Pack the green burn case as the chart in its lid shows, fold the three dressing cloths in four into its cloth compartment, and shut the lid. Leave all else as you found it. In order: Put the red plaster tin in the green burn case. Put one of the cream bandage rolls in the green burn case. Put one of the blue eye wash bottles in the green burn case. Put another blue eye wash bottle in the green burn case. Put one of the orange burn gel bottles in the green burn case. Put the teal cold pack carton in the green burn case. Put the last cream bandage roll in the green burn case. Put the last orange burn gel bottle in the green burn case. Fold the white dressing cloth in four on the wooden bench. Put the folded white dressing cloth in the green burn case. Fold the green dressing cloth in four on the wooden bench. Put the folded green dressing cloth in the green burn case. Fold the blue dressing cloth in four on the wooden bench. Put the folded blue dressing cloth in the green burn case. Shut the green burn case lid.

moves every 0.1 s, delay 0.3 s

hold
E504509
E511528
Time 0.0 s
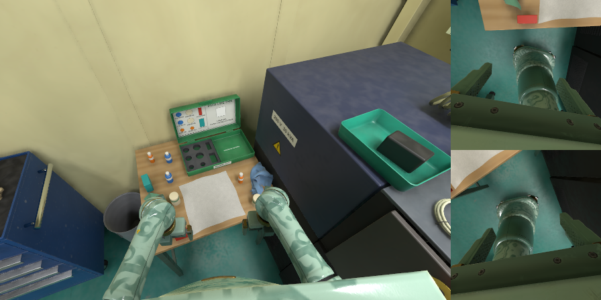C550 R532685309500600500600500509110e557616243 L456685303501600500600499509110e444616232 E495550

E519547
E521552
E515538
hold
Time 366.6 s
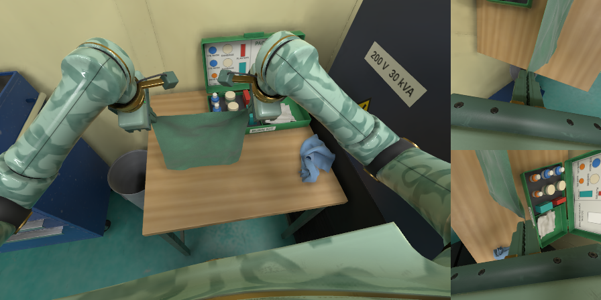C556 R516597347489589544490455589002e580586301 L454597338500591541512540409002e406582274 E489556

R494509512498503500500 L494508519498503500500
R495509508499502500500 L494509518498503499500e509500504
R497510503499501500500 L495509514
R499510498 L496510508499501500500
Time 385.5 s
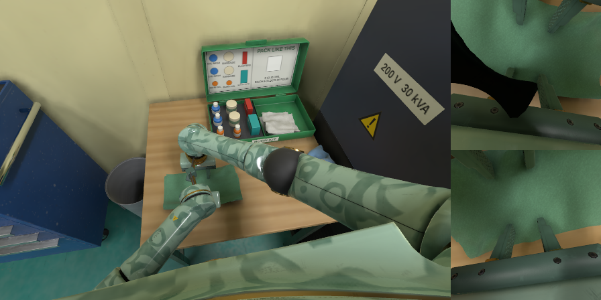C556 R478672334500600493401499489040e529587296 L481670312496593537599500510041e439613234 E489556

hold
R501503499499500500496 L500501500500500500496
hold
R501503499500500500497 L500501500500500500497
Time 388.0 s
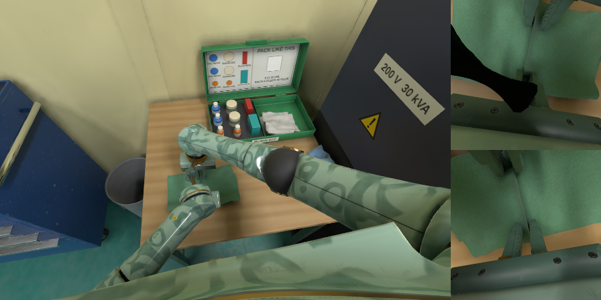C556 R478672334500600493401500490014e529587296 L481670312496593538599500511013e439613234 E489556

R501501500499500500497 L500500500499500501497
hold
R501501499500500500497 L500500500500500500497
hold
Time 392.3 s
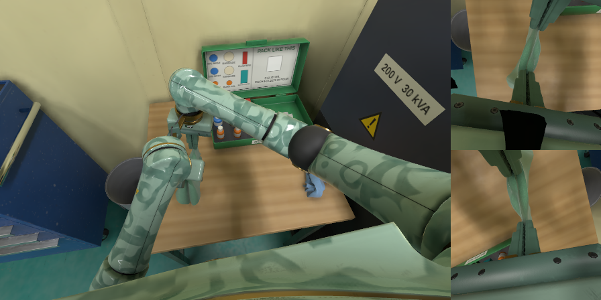C556 R477626340491600498402491517002e545582307 L473626319500592540598508482003e446611241 E489556

R514477509502515504500 L502477512501514504500
R513479508501513504500 L502479510501513504500
R511482507501511504500 L502482508501511504500
R507486505501508503500 L501487506501508503500
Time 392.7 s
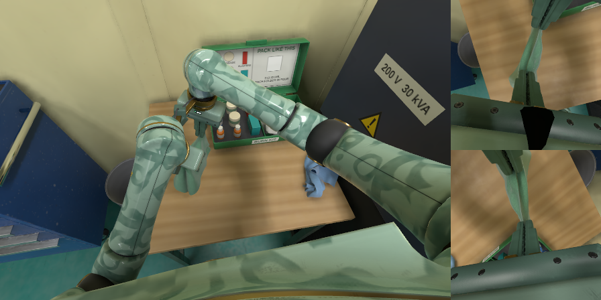C556 R482618343485599503408485535002e552581308 L474617323502591542592515465003e446609247 E489556

R505491504501506501500 L500492504501505502500
R503496502 L500496501
hold
L499500499
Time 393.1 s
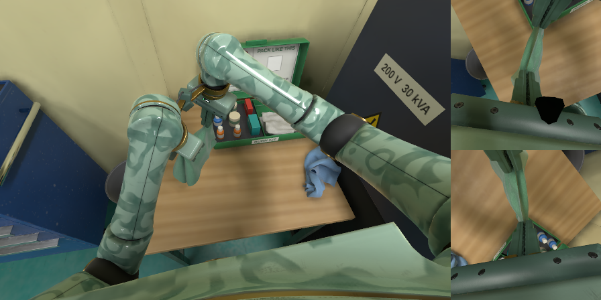C556 R486610346480598507416479550002e557579310 L475610327504590543585520450003e449607253 E489556

hold
hold
R500501501 L499502499
R500507501e506498506 L499507499499500501500e500507501
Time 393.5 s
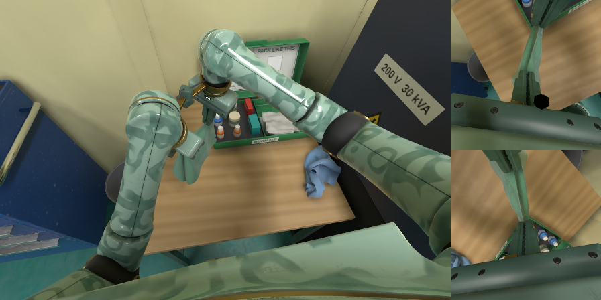C556 R487609346480598508417479552002e558578311 L475609327505590544583521449003e449606253 E489556

R500516500e512499513 L499516499e501516501
R501524500e514503514 L499524499e500524500
R501527501e511507512 L499528500e493525501
R501526501e509508511 L499526499e487523504
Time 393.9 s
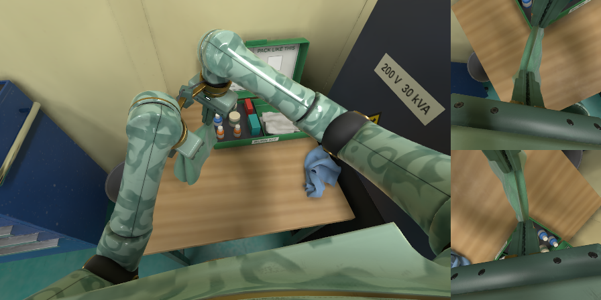C556 R487609346480598508417479552002e559577311 L475609327505590544583521448003e448606254 E489556

R501522500e507508510 L500523499e491522504
R501519500e507507510 L500519499e499522502
R501515500e506504512 L500514499e508522502
Re505498510 Le510514501
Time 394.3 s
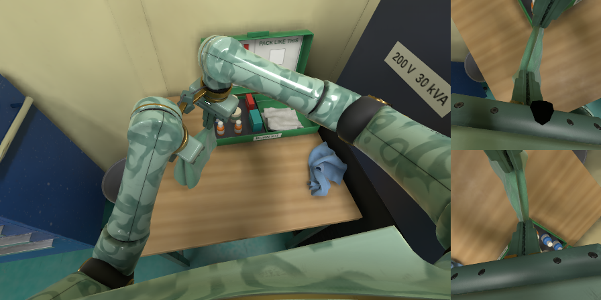C556 R488611344480598508417479552002e565571315 L475611325504590543583521448003e445608252 E489556

hold
hold
hold
R500500501
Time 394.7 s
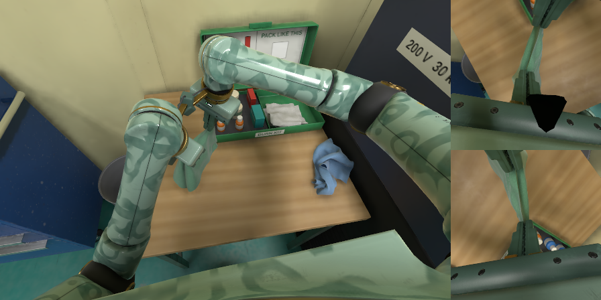C556 R488609341480598508417479552002e567565316 L476609322504590543583521448003e448607251 E489556

hold
hold
hold
hold
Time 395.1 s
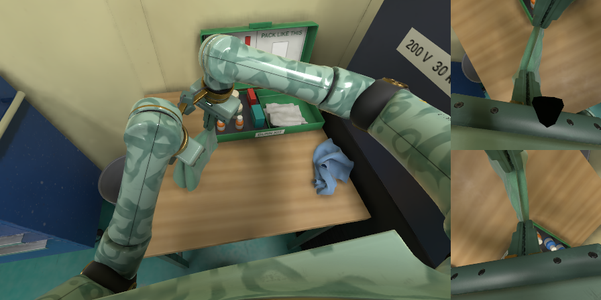C556 R488609341480598508417479552002e567564316 L476609323504590543583521448003e448607251 E489556

hold
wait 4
R502500502501501500500 L501500500500501500500
R505500502502503500500 L502500502501503500500
R508499503503506500500 L504500506502506501500
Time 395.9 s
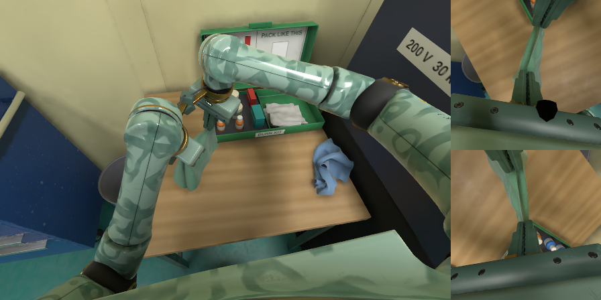C556 R488609341480598508417479552002e567564316 L476609323504590543583521448003e448607251 E489556

R511499505503509501500 L505500509502509502500
R513499506504512501500 L507499511502511502500
R515499506504513501500 L508498512503512502500
R516498506504513501500 L509498513504513502500
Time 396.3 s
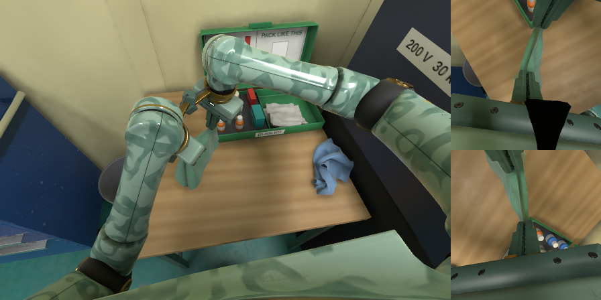C556 R490608342480597511421477556002e569564316 L477608324506589545580523444003e445607252 E489556

R517499506505514501500 L510499513504514502500
R516499505505514501500 L509499513503514501500
R516498505504513501500 L509499513503514501500
R517498506504513501500 L509498514504514502500
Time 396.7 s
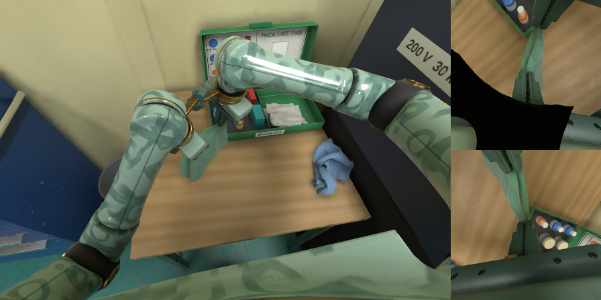C556 R496608345481596520433472569002e575564315 L480608330511587547568528432003e439604258 E489556

R517498506505514501500 L509498513504514502500
R515498505504513500500 L508499511503512502500
R512498504503510500500 L506500510503510502500
R509499503503507500500 L504499507502507501500
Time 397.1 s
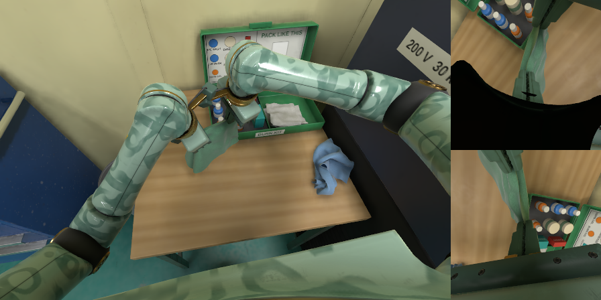C556 R503607347484594530448466579002e580563314 L485607335518586548552533421003e435601263 E489556

R507499502502505500500 L502500504501505501500
R504499501 L500500502
hold
hold
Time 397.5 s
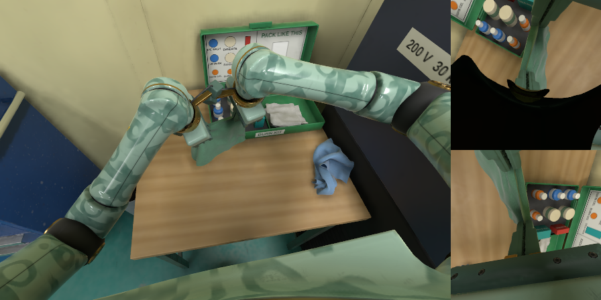C556 R508607349488593536459462583002e584563313 L487607339524584548541537416003e432598266 E489556

hold
hold
hold
hold
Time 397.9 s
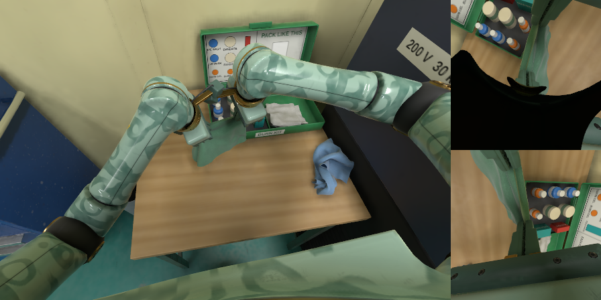C556 R508607349489593536461462584002e584563313 L488607339524584548539537416003e432598267 E489556

hold
hold
hold
hold
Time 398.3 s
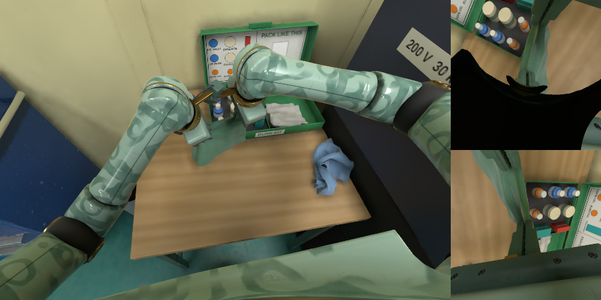C556 R508607349489593536461462584002e584563313 L488607339524584548539537416003e432598267 E489556

L498500500500500500510
L498500500500500500507
hold
hold
L500500499500500500510
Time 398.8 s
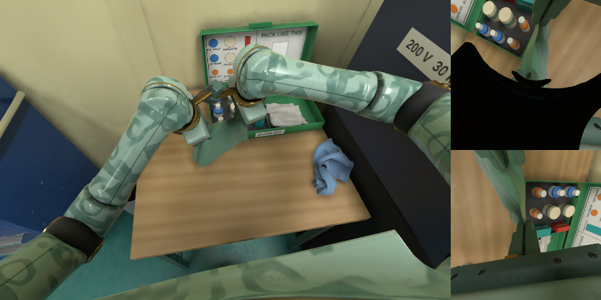C556 R508607349489592536461462584002e584563313 L487607340524584548539537416013e432598267 E489556

hold
hold
hold
L500500500500500500509
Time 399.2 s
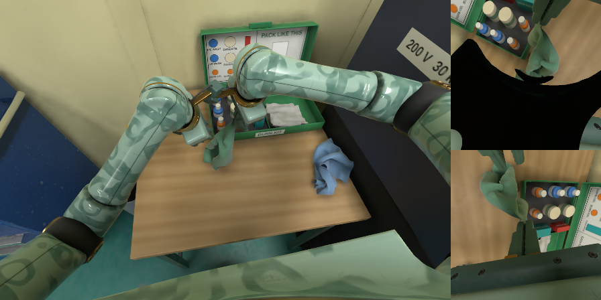C556 R508607349489593536460462584002e584563313 L487607339524584548539537416020e432598267 E489556

hold
L500499500501500500507
L500499499
R499498499500501501500 L499499498
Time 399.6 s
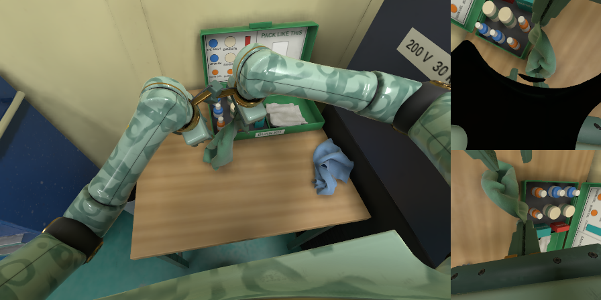C556 R508607349489593536460462584002e584563313 L487607339524584548539537416028e432598267 E489556

R497496499501503501500 L497498497
R495492499502505502500 L493497495
R492489498502507502500 L489496493501500500500
R490487497502508503500 L487495491502499499500
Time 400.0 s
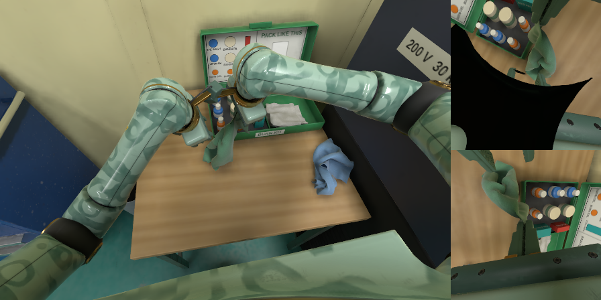C556 R508607349489592536462462584002e584563313 L487607339524584549539538416035e431598267 E489556

R489485497503509503500 L485494489
R489484497503510504500 L484493488502500499500
R489484498503510504500 L484493489502500499500
R489485498503509504500 L484493489502500499500
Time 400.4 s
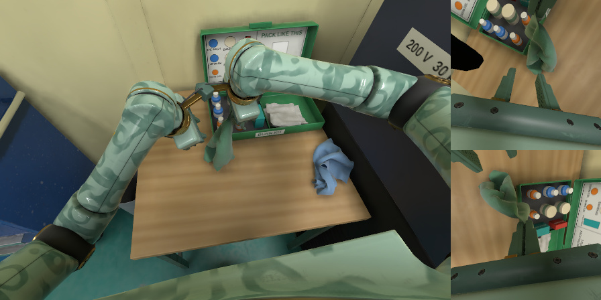C556 R505602348489591540472459586002e581561314 L482605336525583551540539417035e428599264 E489556

R489484497503509504500 L484493489502499499500
R490485497503510504500 L484494489502499499500
R489485497503510504500 L484494489501499498500
R489487498502510505500 L484495489501499498500
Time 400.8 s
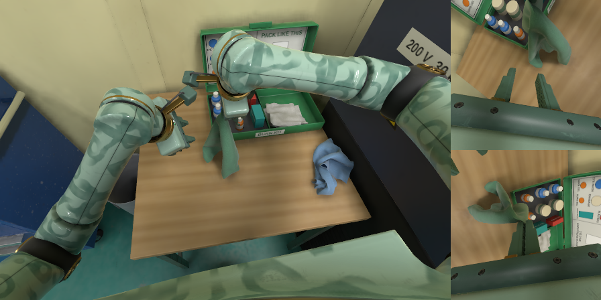C556 R500596347490589545486454588002e577558317 L475602332526581553541541418035e422601260 E489556

R488489499501511507500 L486498490501497497500
R489492500501511508500 L488500492502495496500
R489493500501511510500 L489504493501494494500
R489495500501511511500 L490506493501493493500
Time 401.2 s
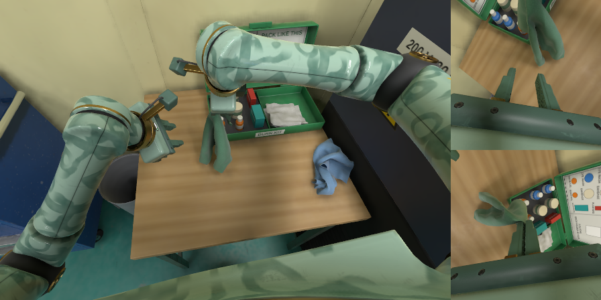C556 R496590347491586550503450587002e572554319 L469600327527579555544541420035e416601255 E489556

R488496500501511512500 L490508494501492493500
R488496501501511512500 L491508494501491493503e501509477
R488496501500511513500 L491508494500491492500
R489497501500511512500 L491508494500491492500
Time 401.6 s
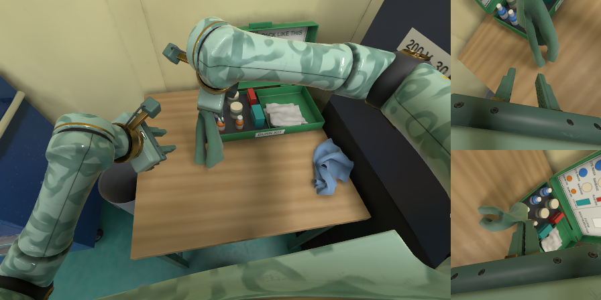C556 R491588347488584552524451584002e569554319 L464602324529575559555538425035e413604247 E489556

R489497501500512512500 L491508495501491492500
R488496501501512512500 L491508495501491492500
R488496501501511512500 L490508494501492492500
R489496502501511512500 L490508494501492492500
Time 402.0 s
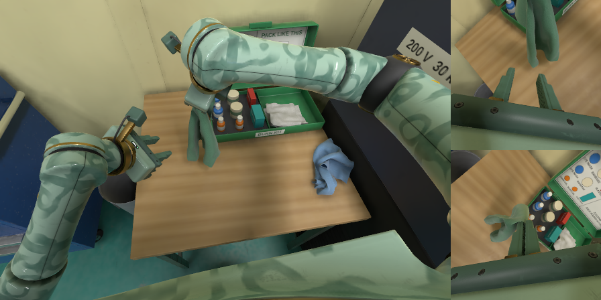C556 R485586348482581555548459577002e566556319 L460606322529571564569530435038e412607235 E489556

R489496501500511512500 L491508494501491493500
R488496501500511512500 L491508494501491493500
R489496501501512512500 L491508494501491492500
R489496501501512512500 L490509494501491492500
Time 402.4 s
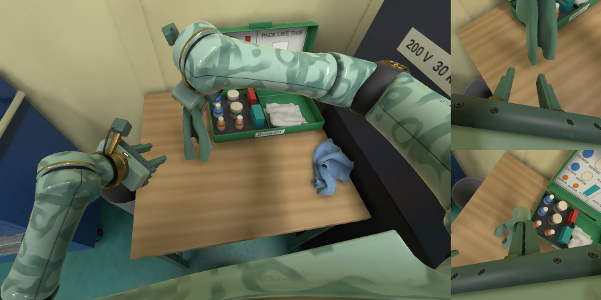C556 R481585348478578559565466568002e563558319 L456609320529568568579523443038e412608228 E489556

R489496501501511512500 L490509494501491492500
R489496502500511512500 L491509494501491492503
R489495501500511512500 L491508494500492493500
R490496501501511512500 L490508495500492493500
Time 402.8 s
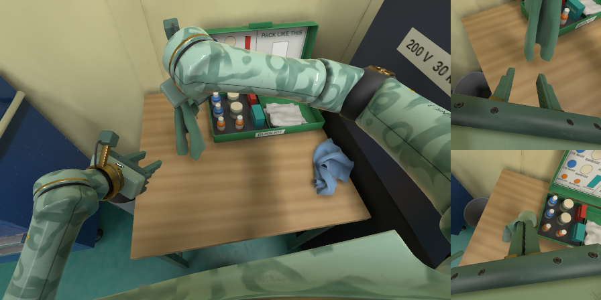C556 R476584349476573563580479556002e560560318 L452613317527564572588514454038e413609219 E489556

R491497501501510510500 L492507495501492493500
R492497501501508508500 L493506495501493494500
R494497500501506506500 L495504496500496496500
R497498500500504504500 L497502498500497498500
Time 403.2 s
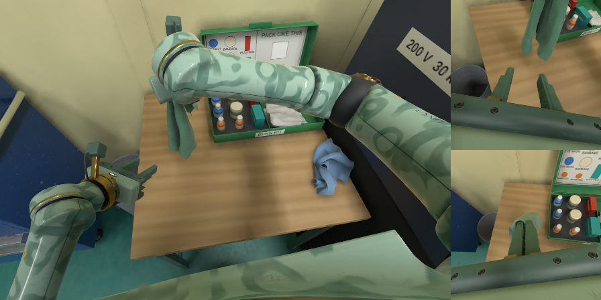C556 R472582350474569568591493542002e556563317 L448616315525561575594505465041e415609210 E489556

hold
hold
hold
L500500500
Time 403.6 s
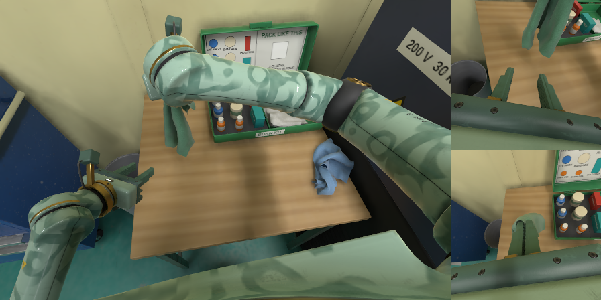C556 R470581350475567570594500534002e553564316 L447618314523559577596500471041e417609205 E489556

hold
R500498500e498505497 L500498500
R500491499e495510491 L500491500e492491501
R500482499501500501500e492509484 L500483500501500500500e485480502
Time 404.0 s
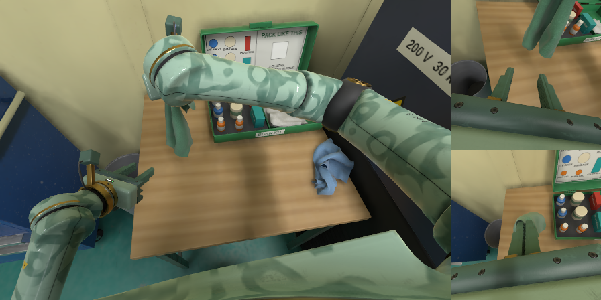C556 R470581350475567570594500534002e552564316 L446618314523559577596500471041e417609205 E489556

R500475499e489505480 L500476499e483473503
R500472499e485504478 L500472499e484472504
R500474499e484502478 L500473499e486473505
R500478500e484501477 L500477500e488474504
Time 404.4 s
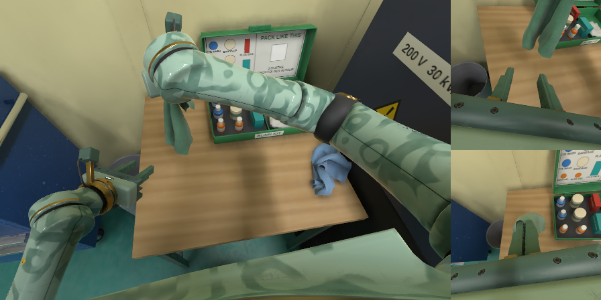C556 R469580351474566570594500535002e550571314 L446617316523558578596500471041e414610207 E489556

R500481501e482502474 L500481500e490474502
R500487500500500500500e482504470 L500487500e491475500
Re482509473 Le493484500
R501500500
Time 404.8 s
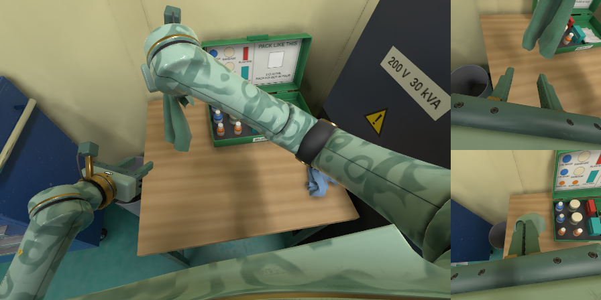C556 R469579354474566570594500535002e544581308 L446616318523559578596500471041e408607211 E489556

hold
hold
hold
hold
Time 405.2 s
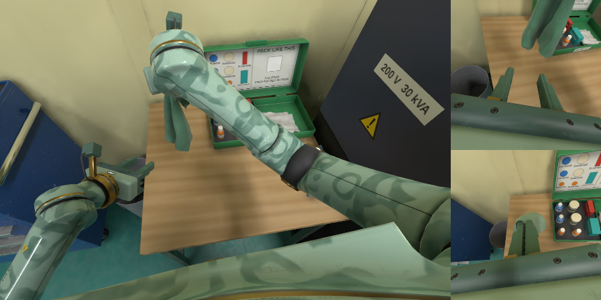C556 R469582355474567570594500535002e538588299 L446618319523559578596500471041e405605212 E489556

hold
hold
hold
R500499499
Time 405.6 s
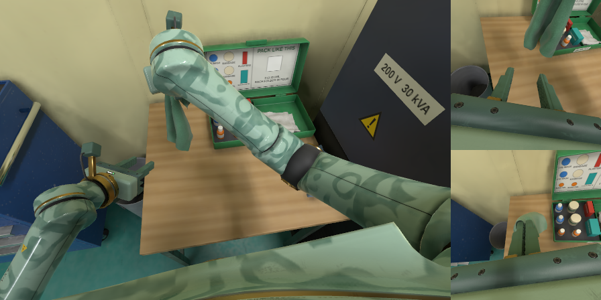C556 R469582355474566570594500535002e538588299 L445618319523558578596500471041e405605212 E489556

hold
hold
hold
hold
